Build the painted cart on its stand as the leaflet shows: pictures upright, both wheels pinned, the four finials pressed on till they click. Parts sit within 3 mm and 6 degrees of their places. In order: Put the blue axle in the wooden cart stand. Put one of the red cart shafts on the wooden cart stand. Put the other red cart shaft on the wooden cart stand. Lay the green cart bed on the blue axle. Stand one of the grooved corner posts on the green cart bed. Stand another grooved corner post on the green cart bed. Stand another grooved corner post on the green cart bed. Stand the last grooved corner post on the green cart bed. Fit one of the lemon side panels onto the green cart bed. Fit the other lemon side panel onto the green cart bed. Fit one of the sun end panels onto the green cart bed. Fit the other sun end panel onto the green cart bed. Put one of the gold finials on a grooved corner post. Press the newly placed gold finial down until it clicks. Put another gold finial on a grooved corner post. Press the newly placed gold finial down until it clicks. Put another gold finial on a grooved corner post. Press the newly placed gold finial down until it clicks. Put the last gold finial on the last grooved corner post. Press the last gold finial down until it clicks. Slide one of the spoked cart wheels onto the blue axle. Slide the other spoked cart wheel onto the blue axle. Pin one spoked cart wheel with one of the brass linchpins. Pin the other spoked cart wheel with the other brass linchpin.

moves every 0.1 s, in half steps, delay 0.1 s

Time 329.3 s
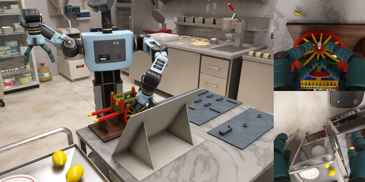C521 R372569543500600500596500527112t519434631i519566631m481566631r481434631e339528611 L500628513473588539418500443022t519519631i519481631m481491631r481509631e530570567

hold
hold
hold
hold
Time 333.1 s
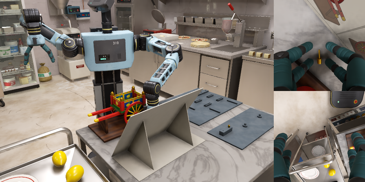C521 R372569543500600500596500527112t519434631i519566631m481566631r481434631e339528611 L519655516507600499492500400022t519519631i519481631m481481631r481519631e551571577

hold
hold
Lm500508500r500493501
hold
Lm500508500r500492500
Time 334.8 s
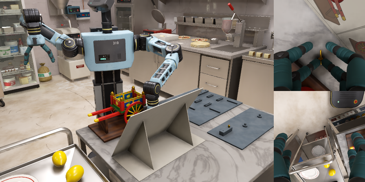C521 R372569543500600500596500527112t519434631i519566631m481566631r481434631e339528611 L519655516507600499492500400022t519519631i519481631m481496629r481512630e551571577

L512502508500534500500
L516504511500546500500
L517504511500552500500
L517504511500554500500m500485505r500496501
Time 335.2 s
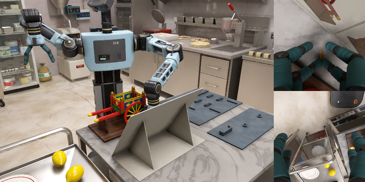C521 R371569543500600500596500527112t519434631i519566631m481566631r481434631e339528611 L520655516506600498472499404022t519519631i519481631m481499628r481511630e553571579

L517504511501556498500r500494501
L517504511501556498500m500485505e510492507
L515504513501556498500r500494501
L515504513500556500500m500501500r500497501
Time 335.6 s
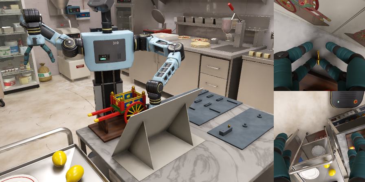C521 R372569543500600500596500527112t519434631i519566631m481566631r481434631e339528611 L523655518506600496446500416022t519519631i519481631m481485633r481506631e555570580

L513502512500548500500m500506498r500501501
L510502509500532500500m500510497r500504501
Lr500507500
L503502503m500508498r500506499
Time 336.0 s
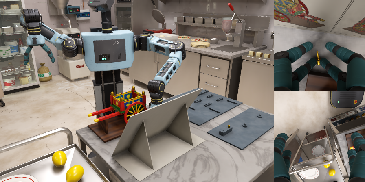C521 R372569543500600500596500527112t519434631i519566631m481566631r481434631e339528611 L524655519505600495430500429022t519519631i519481631m481490631r481510632e557569582

Lm500507498r500506499
Lr500502498
Lr500497498
L501498502500502500500r500491498
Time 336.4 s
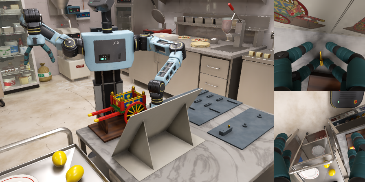C521 R372569543500600500596500527112t519434631i519566631m481566631r481434631e339528611 L524656519505600495429500430022t519519631i519481631m481494630r481516631e557569582

L501498502500506500500
L503498505500518500500
L505500506500532500500m500504498
L508500509500544500500r500495498
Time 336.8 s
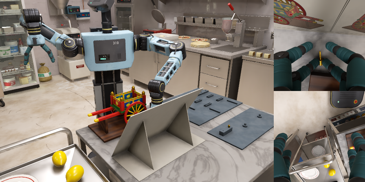C521 R372569543500600500596500527112t519434631i519566631m481566631r481434631e339528611 L524655519504600495424500435022t519519631i519481631m481493631r481513631e557569582

L510500509500552500500m500505498
L510500509500554500500
L508500509500554500500r500494498
L506500508498554499500
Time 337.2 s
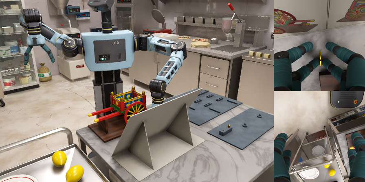C521 R372569543500600500596500527112t519434631i519566631m481566631r481434631e339528611 L525655520503600494409500459022t519519631i519481631m481493630r481513631e559569584

L506500508498554499500
L505500510500556500500
L505500510500556500500
L505500510500554500500
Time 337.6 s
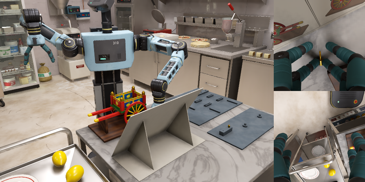C521 R372569543500600500596500527112t519434631i519566631m481566631r481434631e339528611 L526655521501600493401500487022t519519631i519481631m481493631r481513631e561569585

L506500508500554500500
L504500507500554500500
L504500507500554500500
L502500509500554500500
